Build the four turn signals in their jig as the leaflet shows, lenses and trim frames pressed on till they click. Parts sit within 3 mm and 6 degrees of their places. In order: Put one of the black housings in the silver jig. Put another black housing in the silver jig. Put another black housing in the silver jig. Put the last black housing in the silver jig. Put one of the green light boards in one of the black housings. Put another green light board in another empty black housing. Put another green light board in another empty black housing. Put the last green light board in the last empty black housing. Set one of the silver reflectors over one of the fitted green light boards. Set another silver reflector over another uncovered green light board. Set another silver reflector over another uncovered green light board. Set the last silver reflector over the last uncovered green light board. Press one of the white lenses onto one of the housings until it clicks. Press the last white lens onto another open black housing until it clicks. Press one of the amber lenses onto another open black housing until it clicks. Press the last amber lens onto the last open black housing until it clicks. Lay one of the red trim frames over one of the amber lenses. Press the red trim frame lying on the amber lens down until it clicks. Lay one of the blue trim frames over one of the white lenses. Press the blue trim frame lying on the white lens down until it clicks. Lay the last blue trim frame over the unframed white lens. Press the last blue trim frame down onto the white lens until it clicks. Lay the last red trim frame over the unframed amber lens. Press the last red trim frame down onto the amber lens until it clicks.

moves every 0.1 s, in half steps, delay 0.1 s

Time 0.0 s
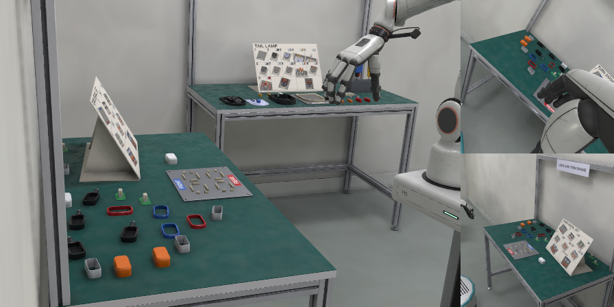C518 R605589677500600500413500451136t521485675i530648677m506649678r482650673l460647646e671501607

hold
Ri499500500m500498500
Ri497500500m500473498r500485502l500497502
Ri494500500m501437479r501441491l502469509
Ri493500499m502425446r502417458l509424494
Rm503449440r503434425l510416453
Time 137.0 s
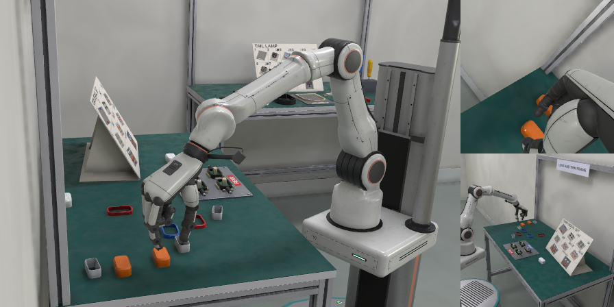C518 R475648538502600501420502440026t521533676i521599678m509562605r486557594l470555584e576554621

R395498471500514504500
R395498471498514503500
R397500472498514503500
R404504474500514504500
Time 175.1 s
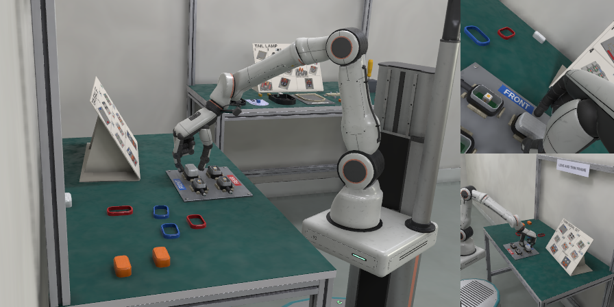C518 R476653681500600500406500465027t521532677i521600678m509562597r486559587l469556579e589548654

R489458491m500499505l500500502
R464462471m500500503r500500503l500500502
R436474451m500500502r500500503l500500502
R421490440r500500503l501500502
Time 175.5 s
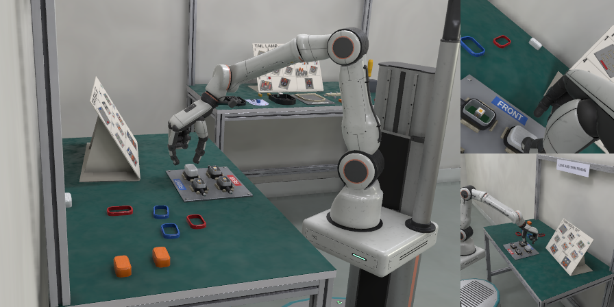C518 R471646677500600500406500465026t522533676i522600678m509561604r486558590l469556582e589548653

R416496437r500499502
R414500436r500499502l501499502
R415500434501502503500
R415500434
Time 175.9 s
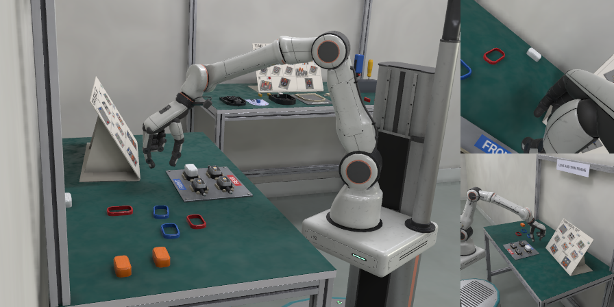C518 R452645664501600500406501465026t522534676i522600678m509561605r486557594l470555584e578551653

R417498435
R414498436
R414498436
R415500434
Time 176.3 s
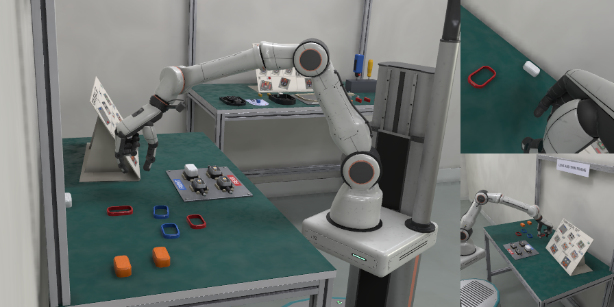C518 R434645650501600501406501466026t522534676i522600678m509561605r486557594l470555585e564557651

R417500435
R416498437498502503500
R416498437
R419500439
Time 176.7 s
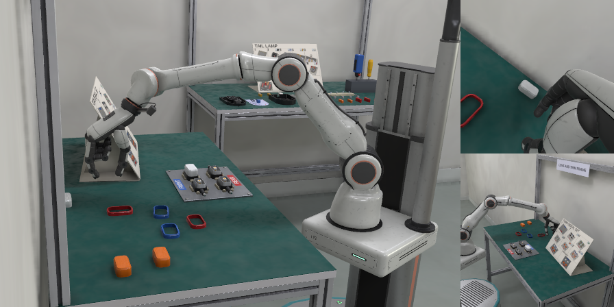C518 R416645636501600500406501467026t522534676i522600678m509561605r486557594l470555585e549568648

R424500444
R437500453501502503500
R455502466
R464502473
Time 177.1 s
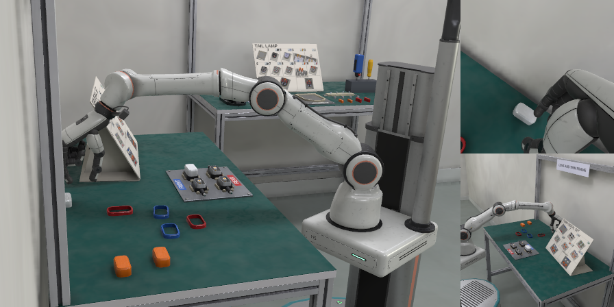C518 R401646624502600501406502467026t522534676i522600678m509561605r486557594l470555585e534584643

R464504475
R468514475
R475528479
R485526489
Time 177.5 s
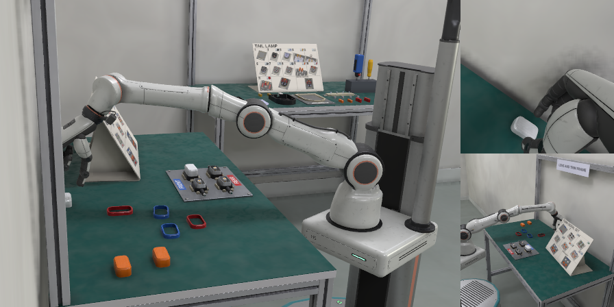C518 R393648619501600501406501467026t522534676i522600678m509561605r486557594l470555585e525601640

R496514495499500502500
hold
hold
R502498501
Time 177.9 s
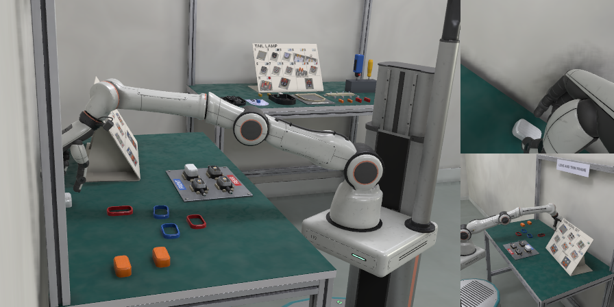C518 R392651617500600500406500467026t522534676i522600678m509561605r486557594l470555585e523606640

hold
hold
R499508506500502500500
R496520511500504500500
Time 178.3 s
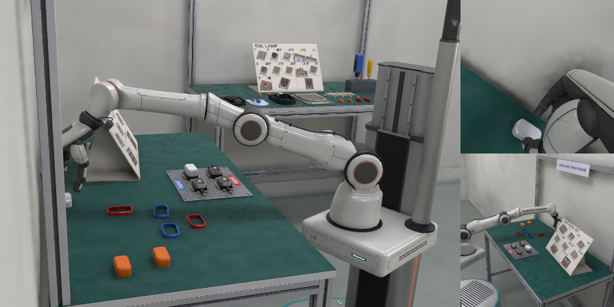C518 R392651618500600500405500467026t522534676i522600678m509561605r486557594l470555585e523607640

R500534509
R503534502
R504520500
hold
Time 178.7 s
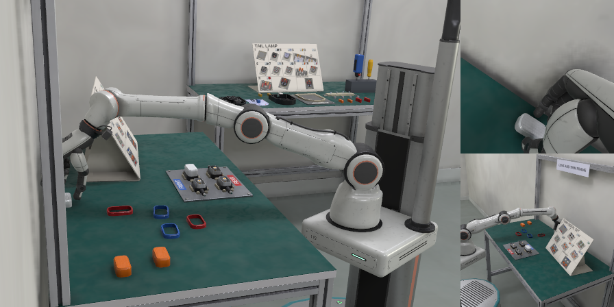C518 R391659619501600500405501469026t522534676i522600678m509561605r486557594l470555585e523605640

R502496501
hold
Rt500502500i500497500
Rt500504500i500494500
hold
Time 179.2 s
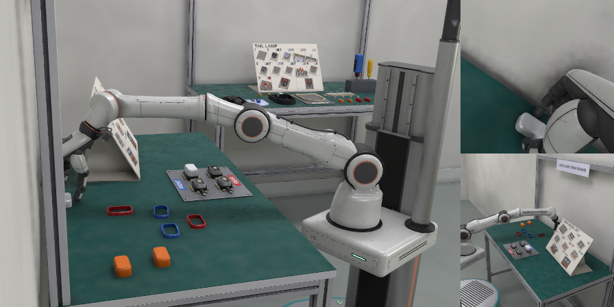C518 R391659619500600500405500469025t522534676i522599678m509561605r486557594l470555585e524604640

Rt500504500i500494499
Rt500503500i500494500
Rt500503500
Rt499500500i499500500
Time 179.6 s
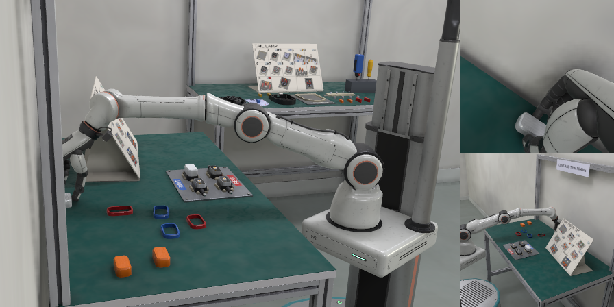C518 R391659619500600500405500469017t522539676i522592678m509561605r486557594l470555585e524604640

Rt501516496i502486495m500500498r500500498l500501498
Rt503532490i505470489m500500495r500500496l501500496
Rt504542483i507460482r500500496l501501496
R503494499t504541484i507461483m500500495r500500496l501501496
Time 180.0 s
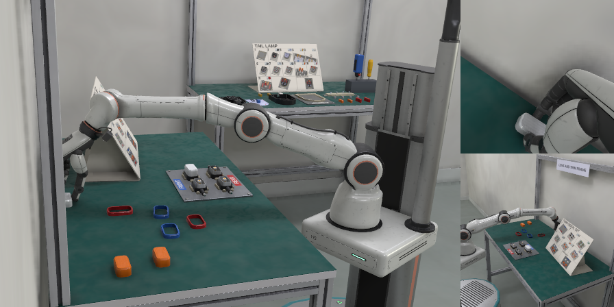C518 R391659619500600500405500469014t522540676i522590678m509562603r486557592l470556583e524604640

R504478500t504541484i506459482m500500496r500500496l501501496
R508460502m500500496r500500496
R521448507t505541484m500500496r500501496l500501497
R536446513t506541484m500500496r500501496l500501497
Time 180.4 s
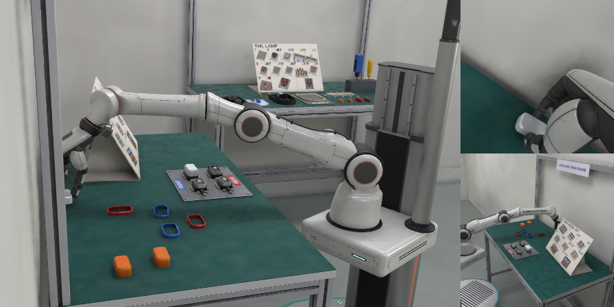C518 R391655619500600500405500469013t521542676i523590678m509562597r486557587l470557578e524604640

R548450517m500500496r500501496l500501497
R559466521m500501496r499501496l500501497
R567478524
R576484528m500502498r499502498l500501498
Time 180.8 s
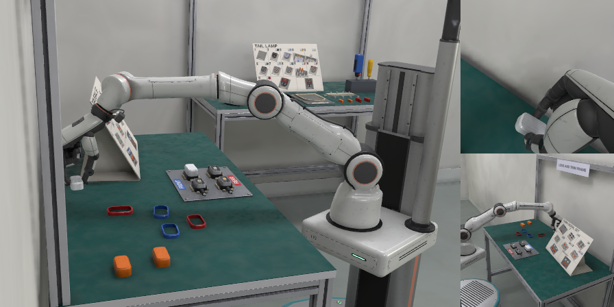C518 R400646623500600500405500469013t521542676i523590678m509562591r486558582l470558574e534584642

R587490533
R597496536
R601498536
R600500538
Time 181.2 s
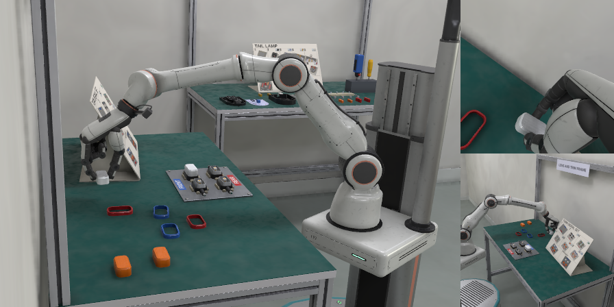C518 R418644630499600500405499469014t521542676i523590678m509564589r486560580l469559572e551565645

R602498539
R600498538
R602498539
R599500537t507541484r500501499
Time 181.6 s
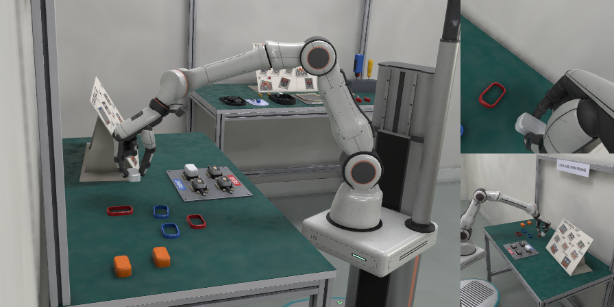C518 R440644639498600500405498469014t521542676i523590678m509564589r486560580l469559572e570554647

R599500537
R598498538
R599498537
R597500536
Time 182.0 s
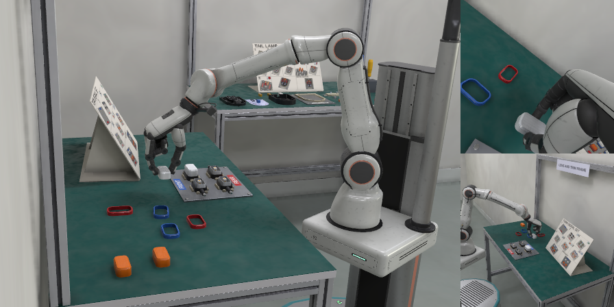C518 R461644647498600500405498469014t523542676i523590678m509564589r486561579l469559572e589548647

R591502535
R578508532
R555518521
R530522512
